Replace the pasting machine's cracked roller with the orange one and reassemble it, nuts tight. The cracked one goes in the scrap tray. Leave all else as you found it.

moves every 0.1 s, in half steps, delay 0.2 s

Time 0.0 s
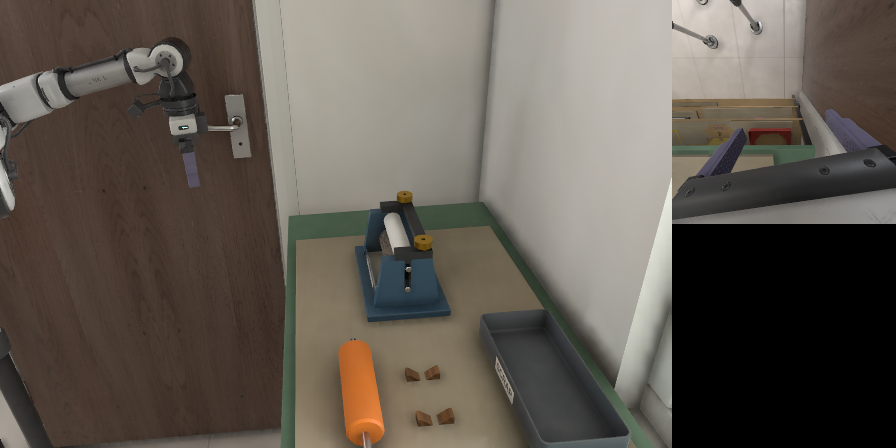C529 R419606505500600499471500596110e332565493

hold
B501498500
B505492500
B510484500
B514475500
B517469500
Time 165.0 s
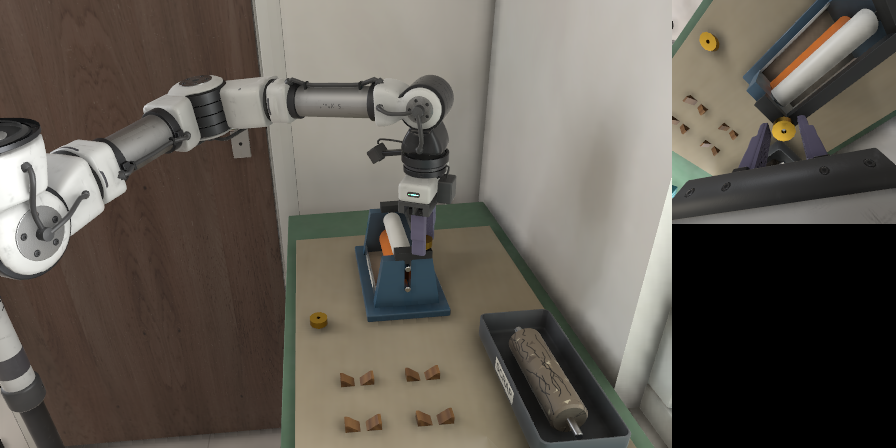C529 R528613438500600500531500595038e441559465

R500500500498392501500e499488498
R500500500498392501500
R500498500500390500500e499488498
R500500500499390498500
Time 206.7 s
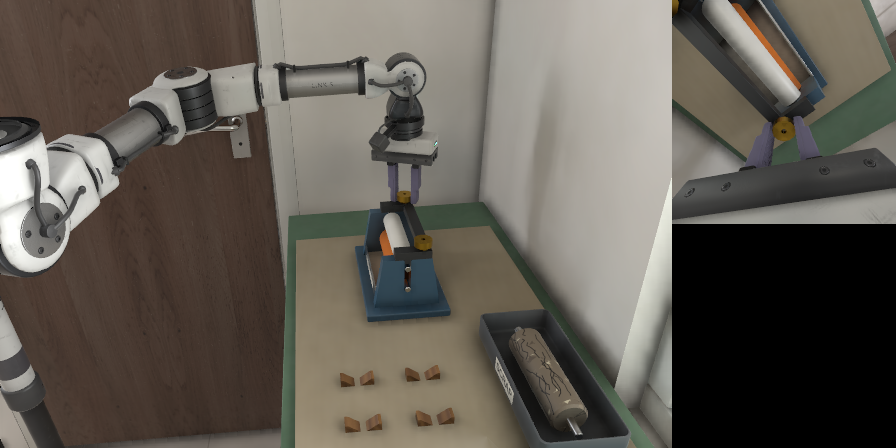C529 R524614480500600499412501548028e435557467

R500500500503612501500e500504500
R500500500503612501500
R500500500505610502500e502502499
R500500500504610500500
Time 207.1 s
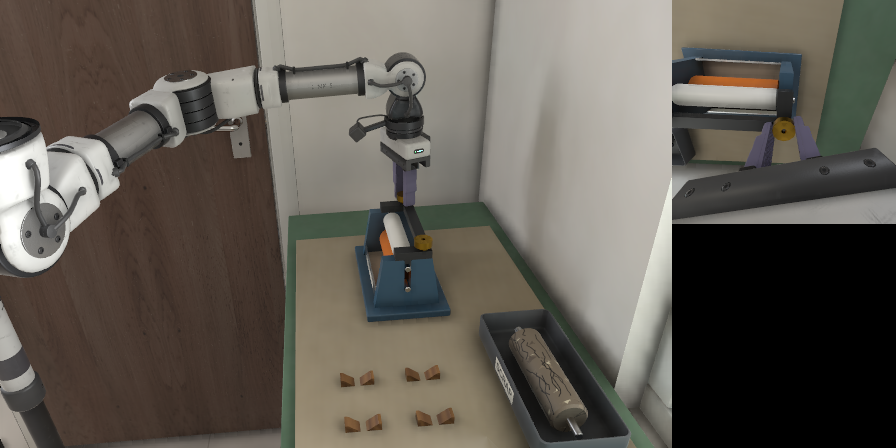C529 R524614480501600499476501597028e435558468

R500500500504610500500e498502501
R500500500504610500500
R500500500504610500500e498502501
R500500500503606501500
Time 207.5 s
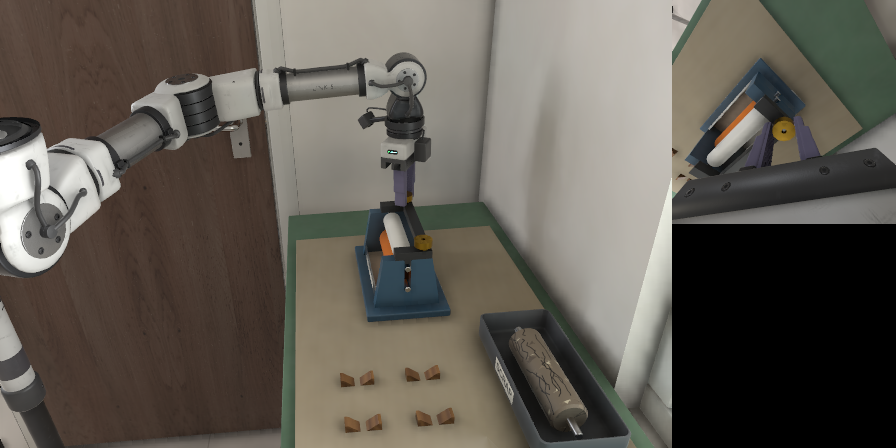C529 R524614480500600499554501584028e435559468

R500500500502582499500e498498501
R500500500502556499500
R500500500502544499500
R500500500502542499500
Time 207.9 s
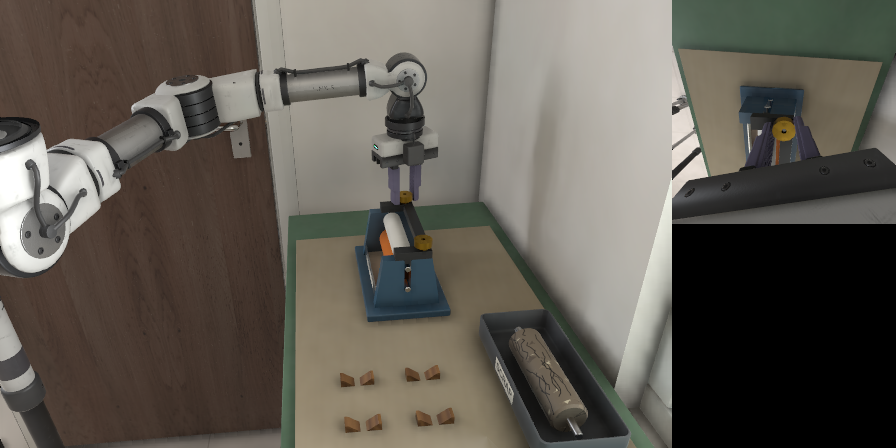C529 R524614480500600499595501531028e435560468

R500500500502542499500
R500500500502540499500e498496501
R500500500502540499500
R500500500502540499500
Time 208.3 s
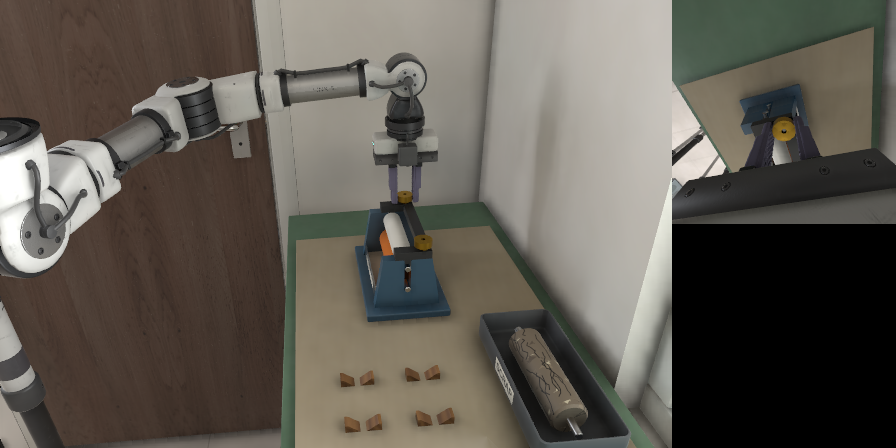C529 R524614480500600499600500500028e435560468

R500500500500532500500
R500500500500500500500
hold
hold
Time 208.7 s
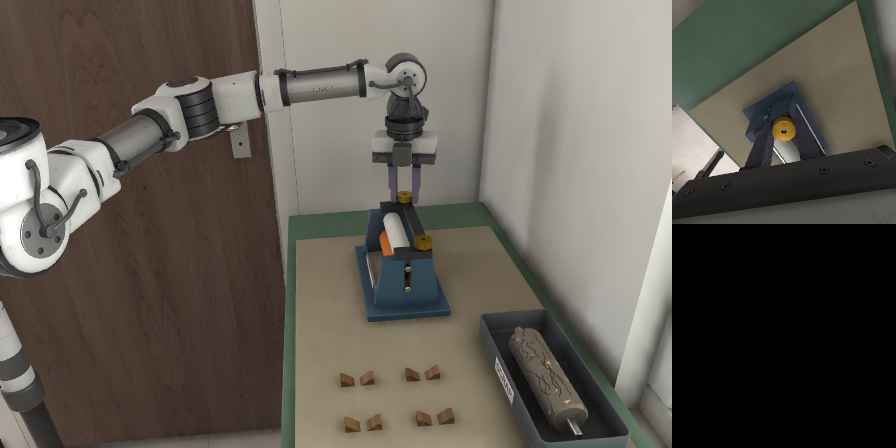C529 R524614480500600499597500477028e435560468

hold
hold
R500500500500498500518
hold
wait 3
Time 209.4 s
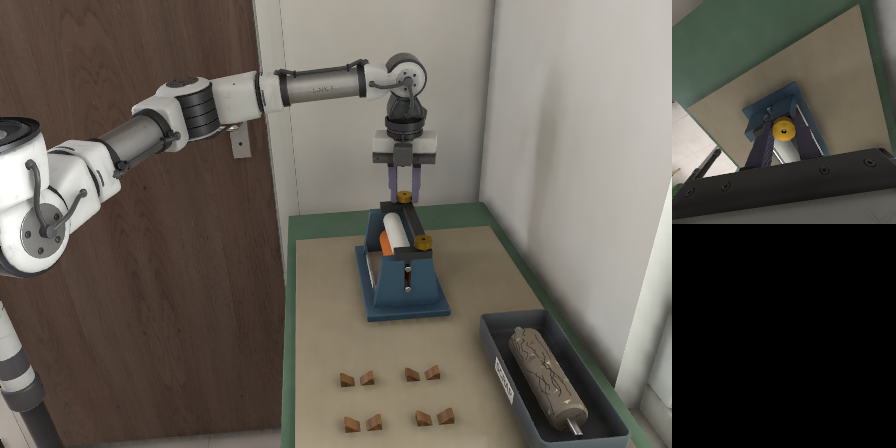C529 R524614480500600500598500481028e435560468

R500500500500498500500
hold
R500488500
R500470500500500500534
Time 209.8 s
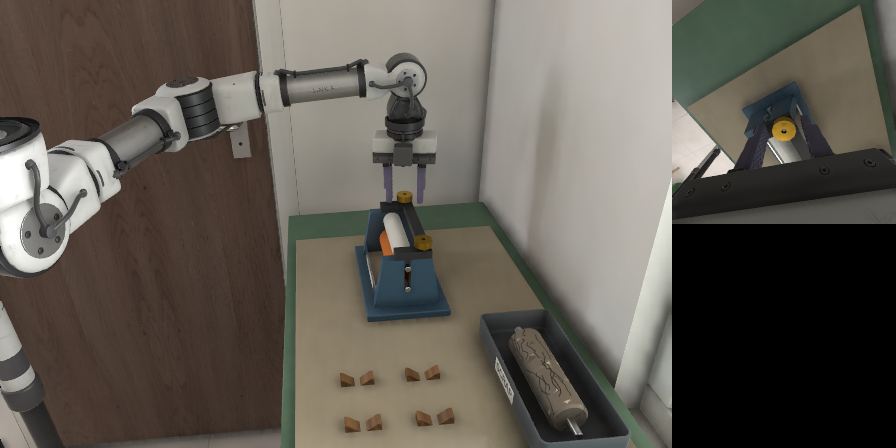C529 R524614480500600500598500482046e435560468

R496446500
R487424499e490456497
R462420496
R432432493
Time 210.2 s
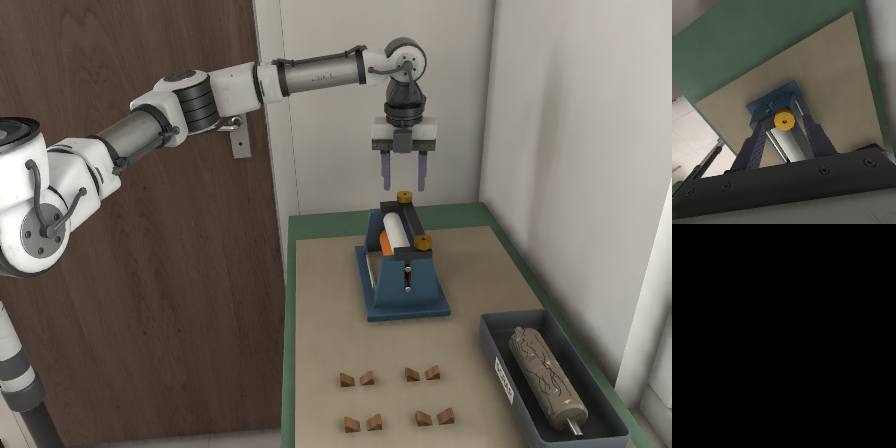C529 R524605480500600500598500482059e435558467

R415448493
R412454495e415476515
R426464493e430478509
R448476495e452486504
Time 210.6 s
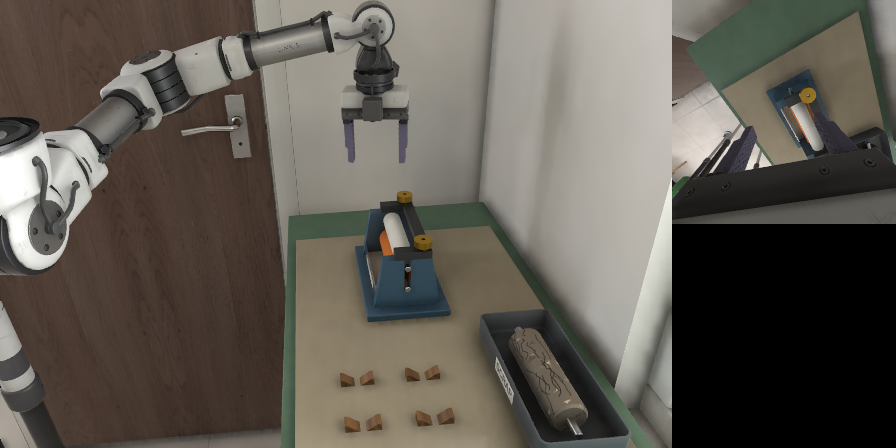C529 R509591479500600500598500482080e423550470

R471488497
hold
hold
hold
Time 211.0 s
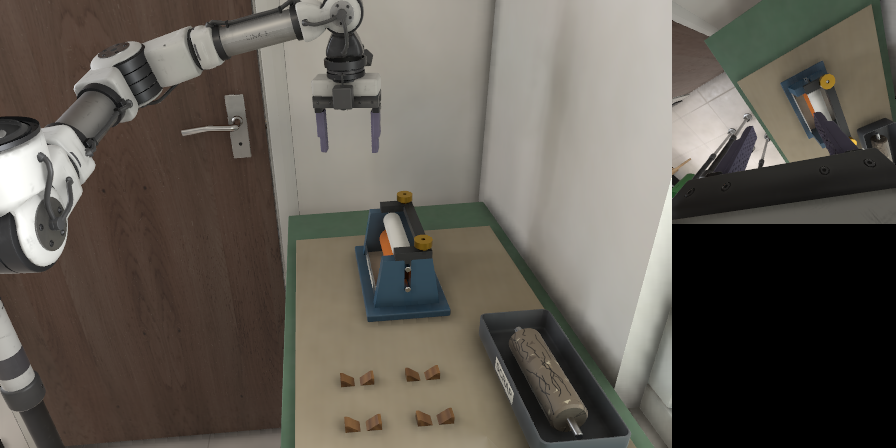C529 R499586478500600500598500482080e412547471

hold
hold
hold
hold
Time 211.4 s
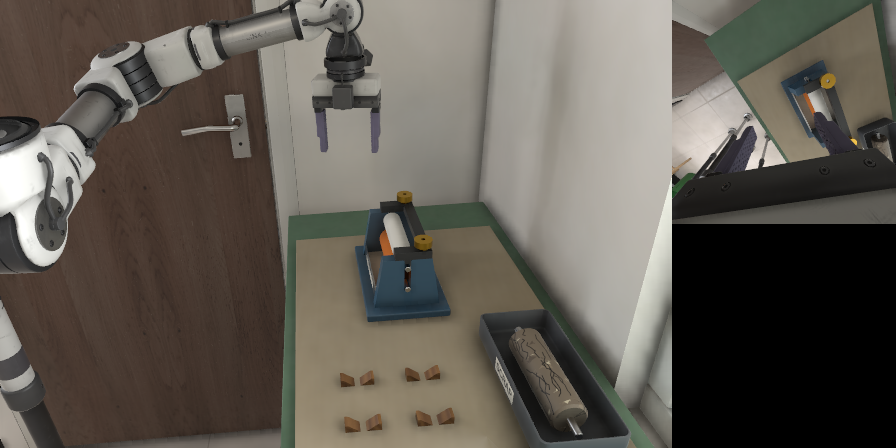C529 R499586478500600500598500482080e412547471

hold
hold
hold
hold
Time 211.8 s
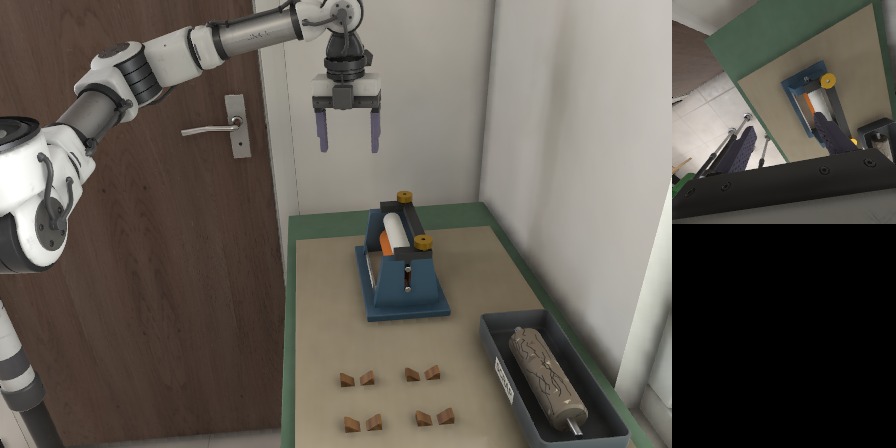C529 R499586478500600500598500482080e412547471

done
